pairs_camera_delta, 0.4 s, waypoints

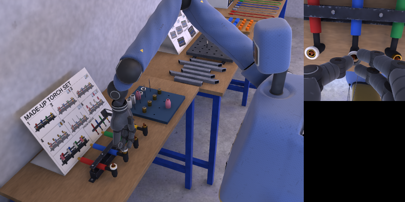R -113 178 1320, 4 83 56, 45 -52 73, 2, tips 0 -13 177, 15 13 178, -15 11 178. Base. Camera 998, -5 -81 -58

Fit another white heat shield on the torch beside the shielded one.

position x=+1 y=+10 z=+8 rotation rx=-0.3 ry=+0.0 rz=+0.0 grip=-2 thumb thumb_x=+0 thumb_y=+4 thumb_z=-2 index index_x=+0 index_y=-3 index_z=-1 middle middle_x=+0 middle_y=-4 middle_z=-2
